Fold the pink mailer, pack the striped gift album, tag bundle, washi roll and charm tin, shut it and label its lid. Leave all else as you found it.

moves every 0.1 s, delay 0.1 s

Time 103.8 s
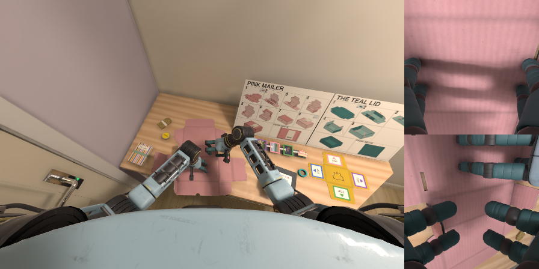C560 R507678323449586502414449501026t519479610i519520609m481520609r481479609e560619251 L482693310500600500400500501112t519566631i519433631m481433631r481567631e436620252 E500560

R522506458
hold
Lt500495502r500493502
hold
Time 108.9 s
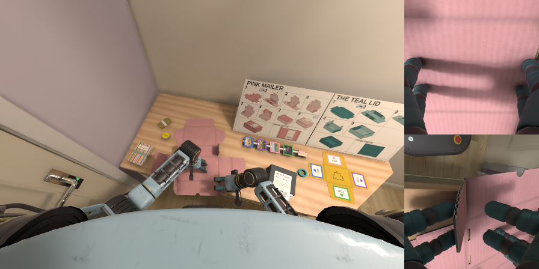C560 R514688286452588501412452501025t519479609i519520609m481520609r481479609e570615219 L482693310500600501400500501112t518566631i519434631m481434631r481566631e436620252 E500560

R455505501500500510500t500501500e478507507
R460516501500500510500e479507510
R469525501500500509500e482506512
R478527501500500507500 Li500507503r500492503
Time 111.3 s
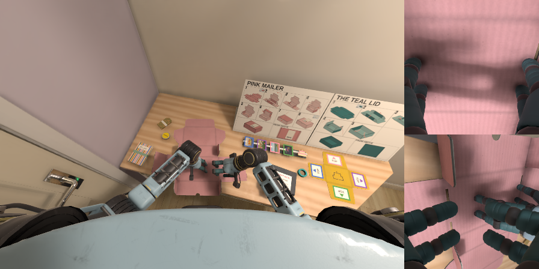C560 R515677302449586501414449501025t518479609i519520609m481520609r481479609e568618229 L482693310500600500400500501112t519566631i519434631m481434631r481566631e436619252 E500560

R561524515500500495500 Lt500496501
R562528510500500494500
R562529508500501494500
R560530507500501494500 Li500507503
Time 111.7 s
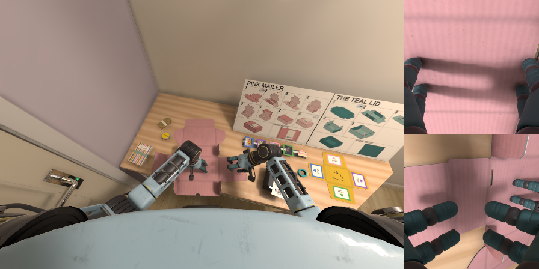C560 R534684307453588500412453501025t518479609i519520609m481520609r481479609e573617235 L482693310500600500400500501112t519566631i519434631m481434631r481566631e436619252 E500560

R545531505
R527532503500500497500
R511527501 Li500507503m500505502
R501519501
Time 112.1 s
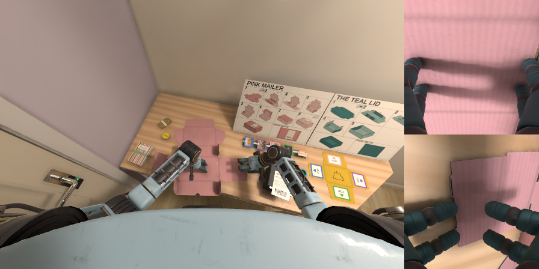C560 R547694309457590500410457502025t518479609i519520609m481520609r481479609e577616238 L482693310500600501400500501112t519566631i519434631m481434631r481566631e436620252 E500560

R496510500
R493505501
R492503500
R491502500 Li500507502
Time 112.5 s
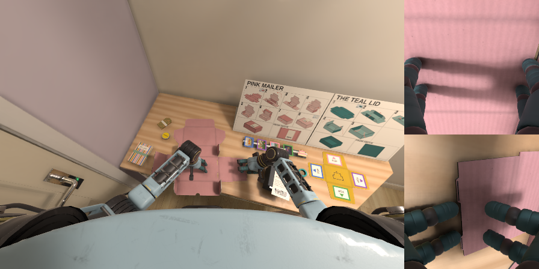C560 R547697309458591500409458501024t518480609i519520609m481520609r481480608e576616240 L482693310500600501400500501112t519566631i519434631m481434631r481566631e436620252 E500560

R492502500 Lt500496502
R493501500
R494498500t500499501
R494495500t500499501r500498501
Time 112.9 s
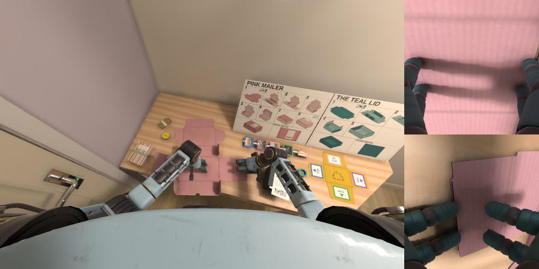C560 R546697309458591500409458501024t518480608i519520609m481520609r481480608e576617240 L482693310500600500400500501112t519566631i519434631m481434631r481566631e436620252 E500560

R494489500
R493484500
R491478500e500500492 Lt500495502i500506503
R487476500t500502500r500501500
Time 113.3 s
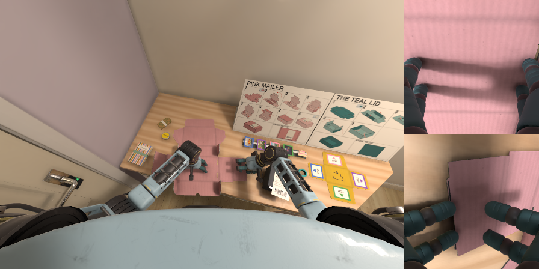C560 R545694309458591500409458501027t518477610i519520609m481520609r481477610e576616239 L482693310500600500400500501112t519566631i519435631m481434631r481566631e435620252 E500560

R483475500500500501500t500503499r500502500 Li500506502
R482478500500500502500t500504499
R496489500r500504499
R512505500500500500500t500504498 Li500505502m500504501r500492502
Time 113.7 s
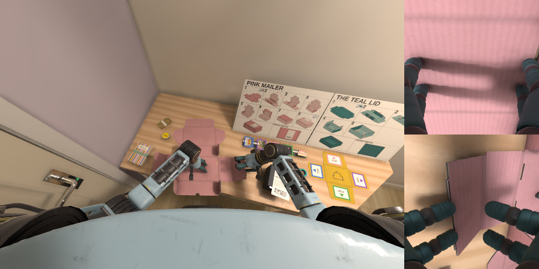C560 R542686309458591501409458501026t518478610i519520609m481520609r481477610e576616237 L482693310500600500400500501112t519566631i519434631m481434631r481566631e435620252 E500560

R520524499t500504499r500503499
R519537499 Lt500495501
R510533499
R502522500t500499500r500499500
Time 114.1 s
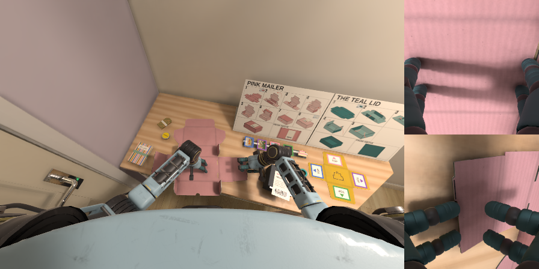C560 R547693309457590500410457501022t518482609i519520609m481520609r481481609e577616237 L482693310500600500400500501112t519566631i519433631m481434631r481565631e436619252 E500560

R495510501t500498500 Lm500505502
R490503500 Lr500493503
R489498501
R488494500 Li500507503
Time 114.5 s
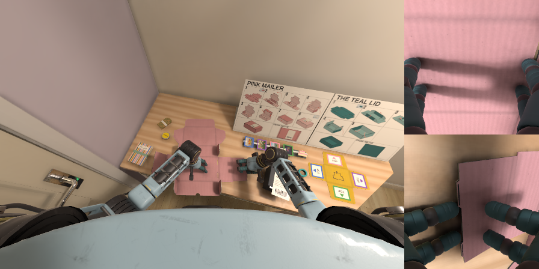C560 R546697309458591501409458501024t518480609i519520609m481520609r481480609e576617239 L482693310500600500400500501112t519565631i519433631m481433631r481566631e436620252 E500560

R487488500500500501500t500499500 Lm500505503
R483481500500500503500 Lt500496502r500493503
R479471500500500504500t500501500
R477461501500500504500e498500491 Li500506502m500505502
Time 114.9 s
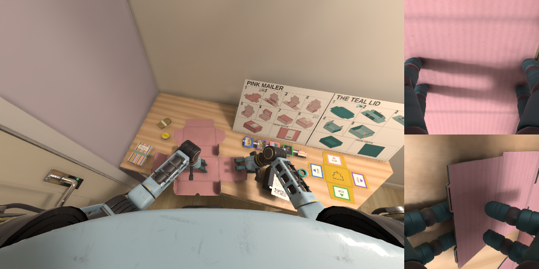C560 R542693309456590501410456501026t518478609i519520609m481520609r481479609e575617238 L482693310501600500400501501112t519566631i519434632m481434632r481566631e435620252 E500560

R472453501500500504500
R465450501500500504500
R457453501500500504500
R458462501499500504500r500501500 Lm500505501
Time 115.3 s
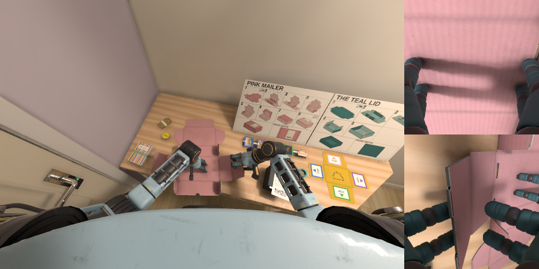C560 R534679309453588501412453501025t518479609i519520609m481520609r481479609e575617235 L482693310500600500400500501112t519566631i519434631m481434632r481566631e436620252 E500560

R487484501
R522505500t500501500r500501500
R534514500t500501500 Li500506502
R526511500500500501500t500500501 Lr500493502
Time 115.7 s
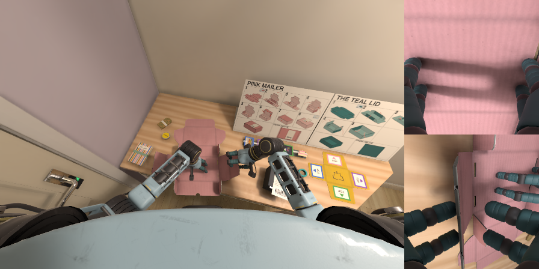C560 R531674309451587501413451502025t518479609i519520609m481520609r481479609e574617235 L482693310500600500400500501112t519566631i519434631m481434631r481566631e436620252 E500560

Rt500500501 Lt500496502
hold
Rt500500499 Lm500504502
Rt500500499
